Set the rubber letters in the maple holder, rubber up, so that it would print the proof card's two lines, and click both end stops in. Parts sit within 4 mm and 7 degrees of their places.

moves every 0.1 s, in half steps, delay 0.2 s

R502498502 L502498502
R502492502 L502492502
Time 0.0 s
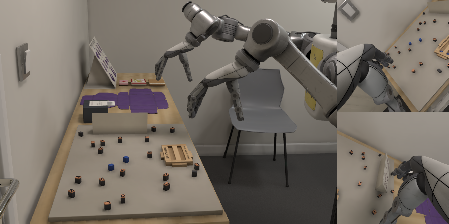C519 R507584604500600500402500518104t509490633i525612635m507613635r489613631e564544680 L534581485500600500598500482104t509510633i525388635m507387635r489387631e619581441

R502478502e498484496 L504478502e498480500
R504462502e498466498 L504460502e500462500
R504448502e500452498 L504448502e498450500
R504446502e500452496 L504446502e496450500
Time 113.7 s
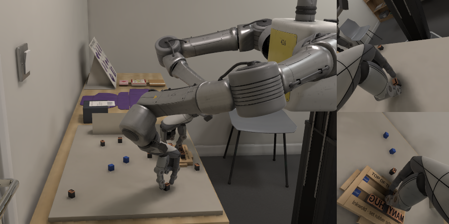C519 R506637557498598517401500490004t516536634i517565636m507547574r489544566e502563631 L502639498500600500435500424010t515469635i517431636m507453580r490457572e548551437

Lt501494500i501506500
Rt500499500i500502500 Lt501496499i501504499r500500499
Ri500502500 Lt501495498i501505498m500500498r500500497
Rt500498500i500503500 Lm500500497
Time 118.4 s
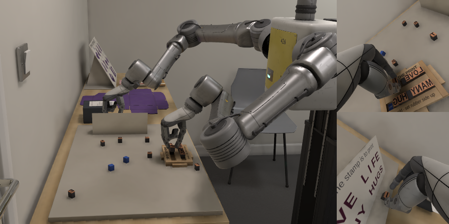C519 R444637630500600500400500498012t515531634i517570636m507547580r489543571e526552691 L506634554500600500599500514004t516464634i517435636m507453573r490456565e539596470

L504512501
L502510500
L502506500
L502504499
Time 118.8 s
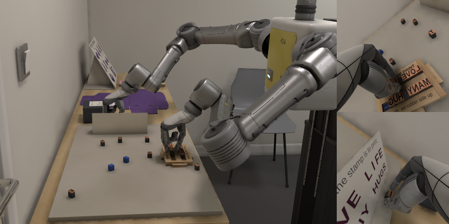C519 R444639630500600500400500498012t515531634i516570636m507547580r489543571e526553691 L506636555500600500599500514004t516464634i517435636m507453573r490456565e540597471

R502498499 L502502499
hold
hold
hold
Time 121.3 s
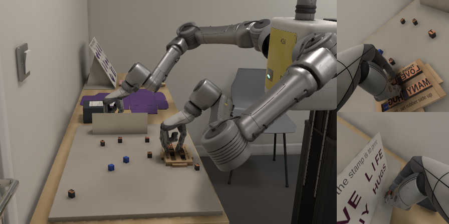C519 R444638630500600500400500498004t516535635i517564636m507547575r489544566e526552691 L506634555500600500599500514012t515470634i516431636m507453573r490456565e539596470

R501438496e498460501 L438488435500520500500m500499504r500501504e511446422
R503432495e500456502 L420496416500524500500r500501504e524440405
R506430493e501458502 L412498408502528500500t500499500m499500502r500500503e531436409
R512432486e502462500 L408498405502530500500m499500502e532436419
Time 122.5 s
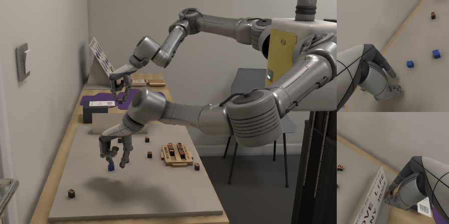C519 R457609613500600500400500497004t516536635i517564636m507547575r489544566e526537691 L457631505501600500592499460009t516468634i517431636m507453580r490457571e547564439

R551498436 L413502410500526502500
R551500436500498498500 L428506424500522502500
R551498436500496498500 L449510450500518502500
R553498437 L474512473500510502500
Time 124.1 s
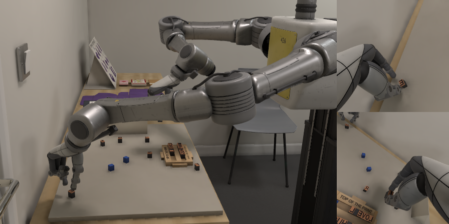C519 R499610561500600500401500490004t516536635i517564636m507547575r489544566e503545649 L435634483500600500580500440010t516468634i517431636m507453580r490457571e537560449

R535518459e492522449
R525532473500498500500
R516546487
R507556496
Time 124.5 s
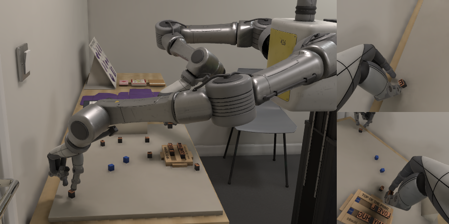C519 R505612552501600500401501489004t516536635i517564636m507547575r489544566e501549637 L435633483500600500580500440010t516468634i517431636m507453580r490457571e537560449

R504560501
R501556502e506540501
R501548502e505528497
R502534500
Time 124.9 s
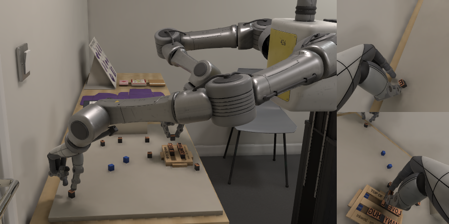C519 R506624551501600501401501488004t516536635i517564636m507547575r489544566e502558636 L435633483500600500580500440010t516468634i517431636m507453580r490457571e537560449

R503524503
R501512502
hold
hold
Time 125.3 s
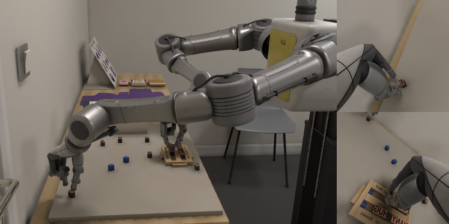C519 R506631551501600500401501488004t516536635i517564636m507547575r489544566e503562635 L435633483500600500580500440010t516468634i517431636m507453580r490457571e537560449

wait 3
R501498504 L503496505
L502496507
R503498505
hold
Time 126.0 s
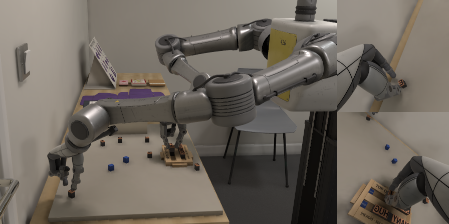C519 R506631551501600500401501488004t516536635i517564636m507547575r489544566e503562636 L435633483500600500580500440010t516468634i517431636m507453580r490457571e537560449

hold
R502506499500502500500
R505514497500504500500
R504516501
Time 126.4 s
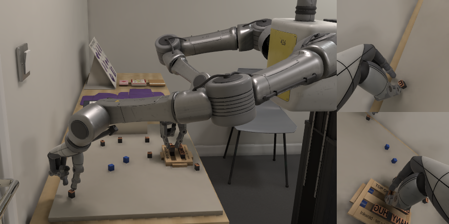C519 R506632551501600500401501489004t516536635i517564636m507547575r489544566e503562636 L435633483500600500580500440010t516468634i517431636m507453580r490457571e537560449

R503514505
R501512504
R501512504
R501510504
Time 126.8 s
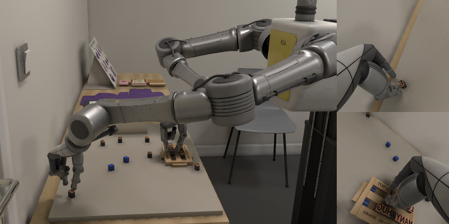C519 R507635551501600500400501490004t516536635i517564636m507547575r489544566e503565635 L435633483500600500580500440010t516468634i517431636m507453580r490457571e537560449

R501506504
R501504502
hold
hold
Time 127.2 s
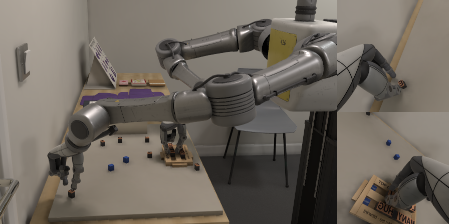C519 R506637551501600500400501490004t516535635i517564636m507547575r489544566e503566636 L435633483500600500580500440010t516468634i517431636m507453580r490457571e537560449

hold
Rt500503499i500497499
Rt500499500i500499500
Ri500501500
hold
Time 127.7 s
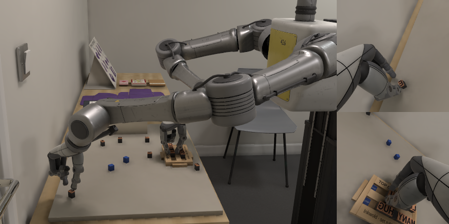C519 R506637551501600500400501490005t516535635i517564636m507547575r489544566e504566636 L435633483500600500580500440010t516468634i517431636m507453580r490457571e537560449

Rt500499500i500501500
Ri500502500
Rt499495500i499505500
Ri499506500
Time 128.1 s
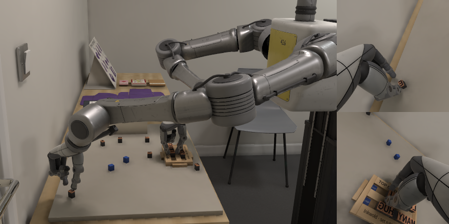C519 R506637551501600500400501490007t516533635i517566636m507547575r489544566e504566636 L435633483500600500580500440010t516468634i517431636m507453580r490457571e537560449

Ri499503500
Rt499496500i500501500
R503492503t499495500
R503480503
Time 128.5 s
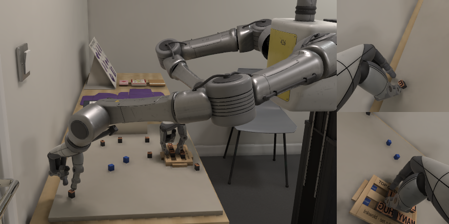C519 R506637551501600500400501490010t515532634i516570636m507547575r489544566e503566636 L435633483500600500580500440010t516468634i517431636m507453580r490457571e537560449

R504470499500494502500e495476505
R508468494500484502500e494470509
R516476487500464500500t501502500m500500502r500500502e494464515
R524490479500440500500t501504500i500500499r500500504e496464524
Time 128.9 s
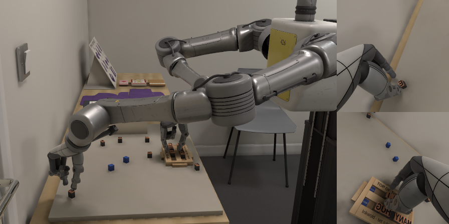C519 R507632551500600500401500485015t515527634i517570636m507547575r489544566e503562636 L435633483500600500580500440010t516468634i517431636m507453580r490457571e537560449

R530496472500420500500t501504500i500499499m500500502r500500504e499466531
R534498469498412500500m500500502r500500503e500464535
R537498468498408500500m500500502e499460529
R537498468499406498500t500501500m500500502e498452516
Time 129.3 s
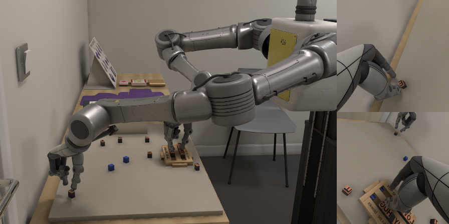C519 R513631544500600501426500433010t515532634i517569635m507547578r489544571e502555640 L435633483500600500580500440010t516468634i517431636m507453580r490457571e537560449

R537498468499406498500m500500502e496446499
R535496467499408498500e493432478
R535500467498408500500e493424453
R533502467498412500500e497414423
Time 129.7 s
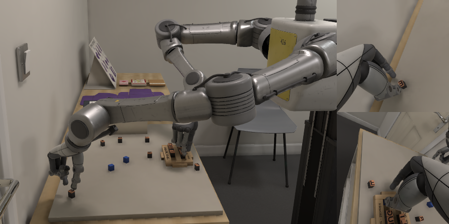C519 R520631538500600501474501403010t516532634i517569635m507547580r489544571e501544639 L435633483500600500580500440010t516468634i517431636m507453580r490457571e537560449

R527508474499426498500
R521510483499448498500
R513510491500470498500
R504506499500488500500
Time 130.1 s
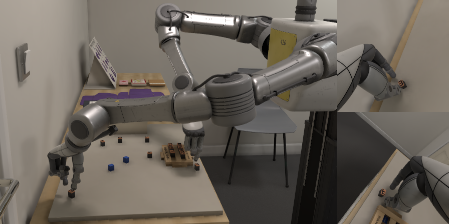C519 R525633532500600500526500403009t516532634i517569635m507547580r489544571e501530624 L435633483500600500580500440010t516468634i517431636m507453580r490457571e537560449

R501500502
hold
hold
R509506498t500498500i500502500
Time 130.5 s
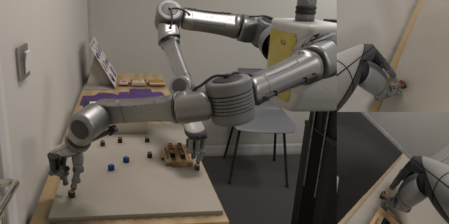C519 R526634532500600500531500405009t516532634i517569635m507547580r489544571e501528622 L435633483500600500580500440010t516468634i517431636m507453580r490457571e537560449

R513516497
R511524499
R506528501i499500500
R503520503
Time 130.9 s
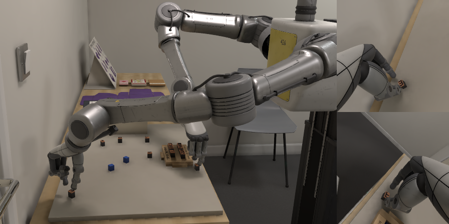C519 R527636531500600500531500405012t515531634i517571635m507547580r489544571e501532621 L435633483500600500580500440010t516468634i517431636m507453580r490457571e537560449

hold
hold
hold
Rt500503500i500497500
Rt501505500i501496500
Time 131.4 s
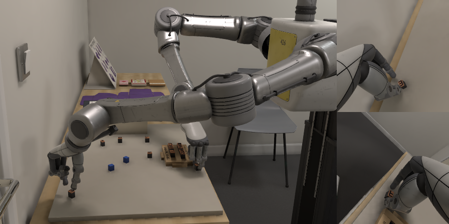C519 R527639531500600500531500405012t515531634i516570635m507547580r489544571e501535622 L435633483500600500580500440010t516468634i517431636m507453580r490457571e537560449

Ri501495500
Rt501504500i501496500
Rt501504500i500496500
Rt500501500i500499500
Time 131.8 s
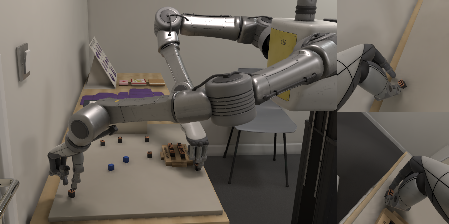C519 R527639531500600500531500405004t516536635i517565636m507547580r489544571e501535622 L435633483500600500580500440010t516468634i517431636m507453580r490457571e537560449

Rt500503499i500496499m500500498r500500498
Rm500500497r500500497
R501490502t501506499i501494499m500500496r500500497
R501476502i501495499m500500497r500500497
R500460502500496500500m500500497r500501498
R497448505500488500500t500505498r500501498
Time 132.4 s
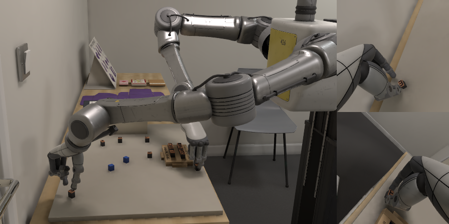C519 R527638532500600500531500405004t516536635i517564636m507547576r489544568e501533622 L435633483500600500580500440010t516468634i517431636m507453580r490457571e537560449

R488454514500470500500
R476474523500448500500
R466490531500430500500
R458496537500418498500
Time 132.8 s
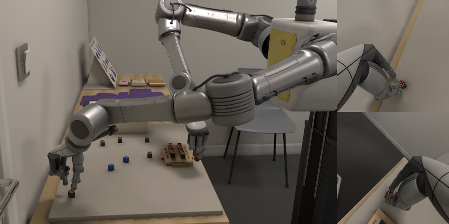C519 R525629533499600500544500410004t516536634i517565636m507547574r489545566e504516614 L435633483500600500580500440010t516468634i517431636m507453580r490457571e537560449

R455498540502412499500e522488419
R457498541502410500500e501530455
R456500543502410500500e488552483
R459502541502414500500e483564496
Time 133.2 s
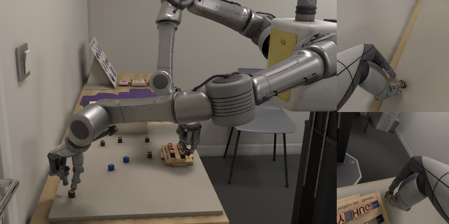C519 R516628540500600499590500456004t516536634i517565636m507547574r489545565e509511601 L435633483500600500580500440010t516468634i517431636m507453580r490457571e537560449

R465504534504428501500e484564498
R475506525504448501500e486558497
R486508515502468500500e491544496
R494512509e493536496
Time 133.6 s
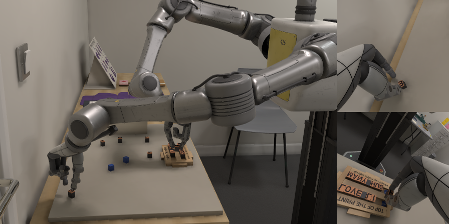C519 R508629547500600499600500505004t516536634i517565636m507547574r489545565e506521601 L434633483500600500580500440010t516468634i517431636m507453580r490457571e537560449

R501512504502496500500e496526501
hold
hold
hold
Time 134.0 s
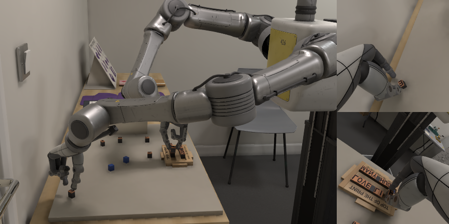C519 R507631548500600500599500511004t516536634i517565636m507547574r489545565e505525602 L435633483500600500580500440010t516468634i517431636m507453580r490457571e537560449

R503506503 L507506506t500502500i500498500
R503514505e495526503 L508514508
R502518507500498500500e492536506 L506524508
R500514506e493532511 L503528505
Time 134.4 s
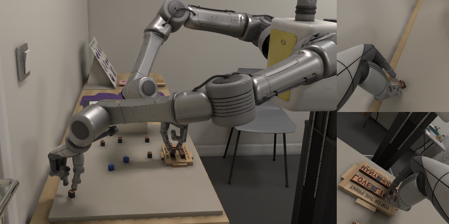C519 R508633548500600500599500511004t516536634i517565636m507547574r489545565e504527602 L435635484500600500580500440012t515469634i517430636m507453581r490457571e537561449

R501512504e494530507 L503518503
R501510502e496526509
R503508503e496524507
R503508505e497522505 L503498503
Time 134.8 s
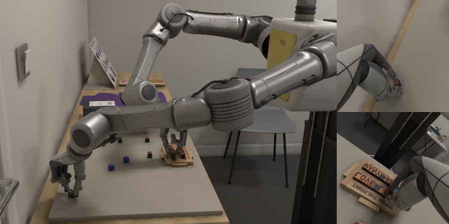C519 R507636549500600500599500512004t516536634i517565636m507547574r489545565e503531604 L435639484500600500580500440012t515470634i517430636m507453581r490457571e537563450

hold
R501502502
hold
hold
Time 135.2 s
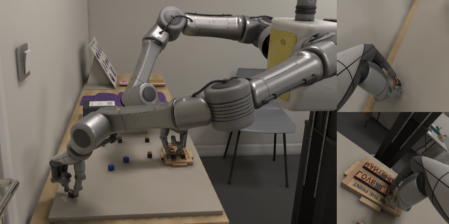C519 R507637549500600500599500512004t516536634i517564636m507547574r489545565e503533605 L435639484500600500580500440012t515470634i517430636m507453581r490457571e537563450

Rt500503500i500496499 Lt500498500i500502500
Rt500501500i500499500 Lt501495500i500506500
Rt500500499i500501500
Rt500500499 Lt501496500i501506500
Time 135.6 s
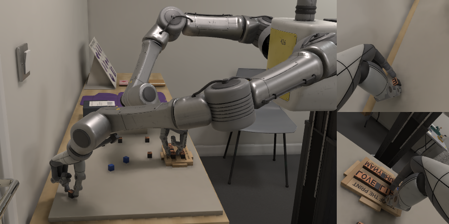C519 R507637549500600500599500512005t516535635i517564636m507547574r489545565e503533605 L435639484500600500580500440007t516467634i517433636m507453581r490457571e537563450

Ri500501500 Lt501497500i501506500
Rt500499500i500502500 Lt500499500i500503499m500500499
Rt500497500i500504500 Lt500497499i500504498m500500497r500500498
Lt501493498i501505498m500500496r500500497
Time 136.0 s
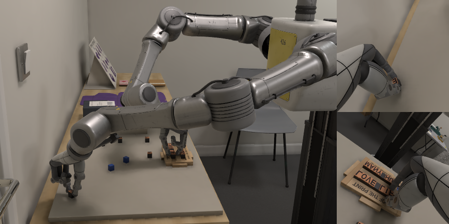C519 R507637549500600500599500512006t516534634i517565636m507547574r489545565e503533605 L435639484500600500580500440005t516466635i517437636m507453580r490457571e537563450

R501496502t500499500i499504500 L503494503i501506499r500500497
R501484502t500501500i499504500 L505480503t501494499m500500497r500499497
R501472504498502500500i499504500 L509462506e497476495
R489468510498508500500m500500501r500500501 L527448523500492502500e513460474
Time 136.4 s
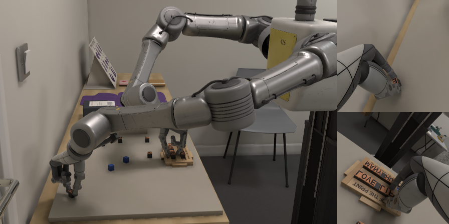C519 R507635549500600500599500512010t516533634i517569635m507547574r489545565e503533605 L436637484500600500580500440004t516465634i517437636m507452576r490456567e537563450

R471472518496516499500i500499500m500500502r500499503 L549446543500486500500e528460462
R438482532492530500500m500499504r500499504 L577462564500478500500e538478456
R412494546487544501500r500499504 L594484577500472498500
R393500556485552502500m499500502 L604500588500470498500
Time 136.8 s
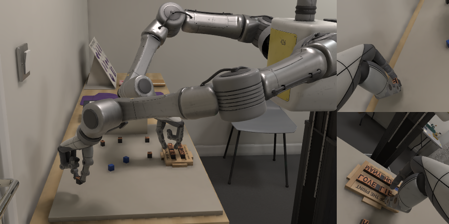C519 R501631552500600497600500500009t516533634i517570635m507547577r489544568e502530613 L444628491499600500585500447004t516465634i517437636m507452575r490455566e543555442

R389500557483556504500m499501502 L603500590500470500500
R387498556484558506500r500500501 L605500590500470500500
R389500557485558509500 L604500588502468499500
R389498557485558511500m500500501 L604500588502468499500
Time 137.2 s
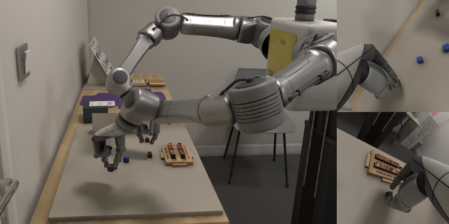C519 R478631562495599487593500462009t516533634i517569635m506547579r489543571e501536632 L465628509499600499594500467004t516465634i517437636m507452575r490456566e550562437

R389500557487558511500 L604502588500470498500e484552531
R391504555489556512500 L604502588499470498500e472552545
R401508550489552512500 L604502586499470498500e465556559
R425512535491540510500 L602502585499470498500e461564573
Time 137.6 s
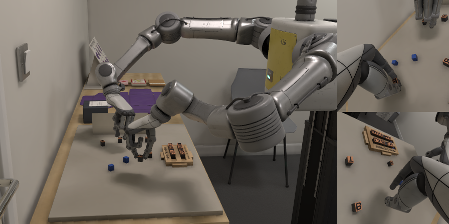C519 R451632575481597483567500425009t516533634i517569635m507547580r489543571e502542644 L488628529499600500600501491004t516465634i517437636m507452575r490456566e548573442

R453512521496526509500 L598502580499472498500e461564583
R480508507499512506500 L579504565499476498500e467554576
R496502501499504504500 L555508545499484498500
L529512524499492498500
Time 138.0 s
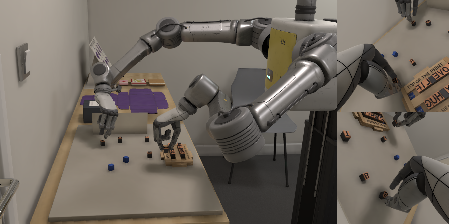C519 R442634579475595484554500416009t516533634i517569635m507547580r489543571e503547648 L504628542499600501600501508004t516465634i517437636m507452575r490456566e541585456

L513514507
L504510501
hold
hold
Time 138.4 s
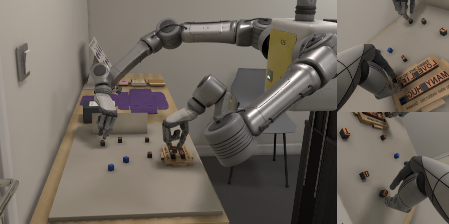C519 R442634579474595483553500415009t516533634i517569635m507547580r489543571e503547648 L508631546500600500599500512004t516465634i517437636m507452575r490456566e540589460

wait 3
R502498499 L501500496
R503498497
hold
R504498499
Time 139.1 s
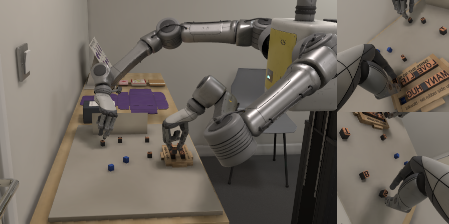C519 R442634579474595483553500415009t516533634i517569635m507547580r489543571e503547648 L508631545500600500599500512004t516465634i517437636m507452575r490456566e541589460

hold
Rt500498500i500502500 L502500500
R503504497 L500508500500496500500
R506514493 L500516500500494500500
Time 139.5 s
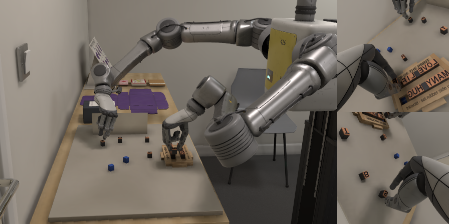C519 R442634578474595483554500416009t516533634i517569635m507547580r489543571e503546648 L508631545500600500599500512004t516465634i517437636m507452575r490456566e541589460

R506524493i499500500 L500516502
R503526497 L500514502
R502518499500502500500 L501512502
L501512502
